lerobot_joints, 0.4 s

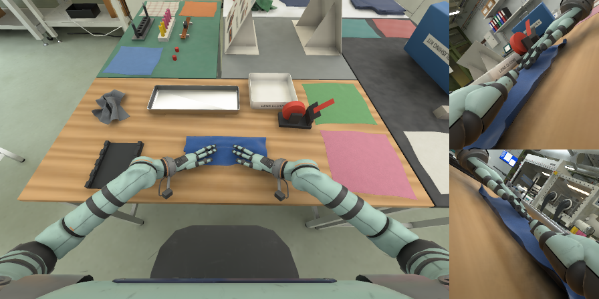R joints 12 43 -36 118 59 -37 9, 386 -80 793, 11 44 -89, 67 63 39, 24, tips 47 87 63, 22 118 85, 3 129 85. L joints 12 41 -33 116 66 -41 2, 388 82 793, 9 -44 -89, -65 65 -39, 25, tips 46 -88 62, 23 -121 81, 4 -129 85. Torso joints 239. Base. Head 0 52. Camera 132 0 1348, 51 0 -86, 0 -100 0
{"right_j1.pos": 12.4, "right_j2.pos": 42.6, "right_j3.pos": -36.3, "right_j4.pos": 117.6, "right_j5.pos": 58.9, "right_j6.pos": -37.1, "right_j7.pos": 8.8, "right_grip.pos": 30, "right_thumb_x.pos": 46.5, "right_thumb_y.pos": 87.0, "right_thumb_z.pos": 62.5, "right_index_x.pos": 21.9, "right_index_y.pos": 117.8, "right_index_z.pos": 84.9, "right_middle_x.pos": 3.5, "right_middle_y.pos": 129.2, "right_middle_z.pos": 85.0, "left_j1.pos": 11.5, "left_j2.pos": 40.6, "left_j3.pos": -33.2, "left_j4.pos": 116.3, "left_j5.pos": 66.2, "left_j6.pos": -40.6, "left_j7.pos": 2.0, "left_grip.pos": 31, "left_thumb_x.pos": 46.3, "left_thumb_y.pos": -87.6, "left_thumb_z.pos": 62.2, "left_index_x.pos": 22.6, "left_index_y.pos": -121.2, "left_index_z.pos": 80.9, "left_middle_x.pos": 3.8, "left_middle_y.pos": -129.2, "left_middle_z.pos": 84.9, "t1.pos": 239.0, "forward.pos": 0.0, "left.pos": 0.0, "turn_left.pos": 0.0, "pan.pos": 0.0, "tilt.pos": 51.6}

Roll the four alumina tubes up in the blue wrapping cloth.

{"right_j1.pos": 15.3, "right_j2.pos": 42.8, "right_j3.pos": -37.0, "right_j4.pos": 114.9, "right_j5.pos": 61.3, "right_j6.pos": -36.4, "right_j7.pos": 7.9, "right_grip.pos": 29, "right_thumb_x.pos": 46.5, "right_thumb_y.pos": 87.0, "right_thumb_z.pos": 62.6, "right_index_x.pos": 22.1, "right_index_y.pos": 120.1, "right_index_z.pos": 81.5, "right_middle_x.pos": 2.9, "right_middle_y.pos": 127.9, "right_middle_z.pos": 86.3, "left_j1.pos": 14.3, "left_j2.pos": 40.4, "left_j3.pos": -33.7, "left_j4.pos": 113.5, "left_j5.pos": 68.4, "left_j6.pos": -40.3, "left_j7.pos": 1.0, "left_grip.pos": 30, "left_thumb_x.pos": 46.2, "left_thumb_y.pos": -87.7, "left_thumb_z.pos": 62.1, "left_index_x.pos": 22.6, "left_index_y.pos": -122.3, "left_index_z.pos": 80.0, "left_middle_x.pos": 2.9, "left_middle_y.pos": -126.7, "left_middle_z.pos": 87.5, "t1.pos": 239.0, "forward.pos": -0.1, "left.pos": -0.1, "turn_left.pos": 0.0, "pan.pos": 0.0, "tilt.pos": 51.5}
